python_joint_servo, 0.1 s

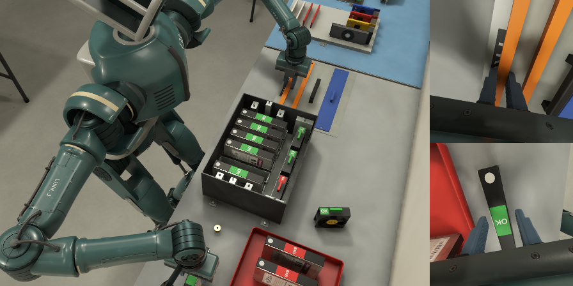R joints 104 86 -107 118 -90 87 -61, 354 -395 103, 0 0 -100, -100 -5 0, 44. L joints 90 79 -109 114 -98 73 -54, 372 376 16, 1 1 -100, 100 -2 1, 15. Torso joints 367. Base. Camera 514 -627 1017, -23 54 -81, 92 39 -1
right.servo_j([1.817, 1.506, -1.862, 2.066, -1.575, 1.524, -1.060])
right.gripper.move(0.044)
left.servo_j([1.576, 1.372, -1.907, 1.992, -1.719, 1.268, -0.944])
left.gripper.move(0.015)
torso.move(0.367)
base.move(0.000, 0.000, 0.000)

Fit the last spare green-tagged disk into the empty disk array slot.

right.servo_j([1.799, 1.506, -1.871, 2.065, -1.590, 1.499, -1.061])
left.gripper.move(0.000)
